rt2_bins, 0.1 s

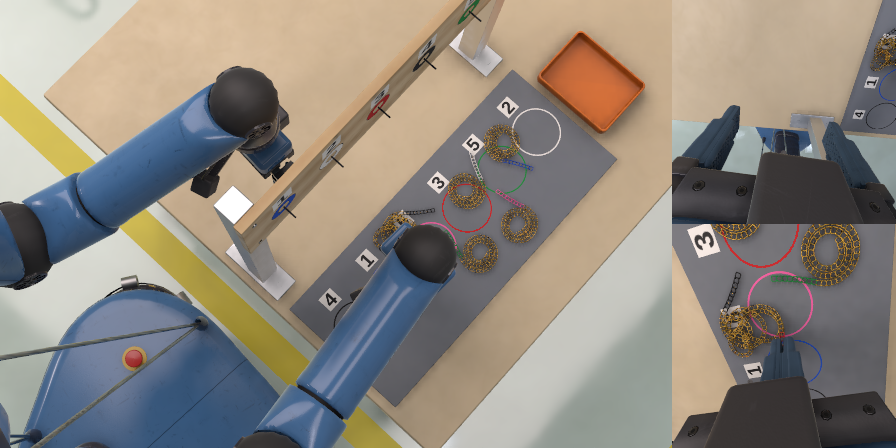R 518 -112 35, 8 7 -99, 4 -100 -6, 2. L 446 119 181, 0 0 -100, 0 -100 0, 94. Camera 290 -190 1480, 13 13 -98, 74 -67 0

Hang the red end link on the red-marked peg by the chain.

0 131 130 140 138 134 120 247 128 128 128 128 128 128 0
